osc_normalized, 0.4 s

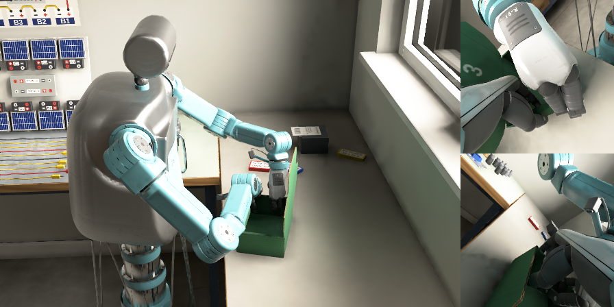R 374 128 856, 19 23 -96, 16 95 26, 26, tips 15 18 124, 15 76 125, 6 43 74. L 434 121 844, 1 29 -96, -6 96 29, 5, tips 15 -30 124, 16 -56 123, 6 -45 62. Base. Camera 349 -1428 1898, -3 88 -48, 100 3 -2

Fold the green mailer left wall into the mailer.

[-0.001, -0.005, -0.011, 0.000, 0.000, 0.000, 0.47, 0.000, 0.000, 0.000, 0.000, 0.000, 0.000, 0.000, 0.000, 0.000, 0.000, 0.000, 0.000, 0.000, 0.000, 0.000, 0.74, -0.007, 0.062, 0.018, -0.005, -0.056, 0.013, 0.000, 0.014, 0.067, 0.000, 0.000, 0.000]
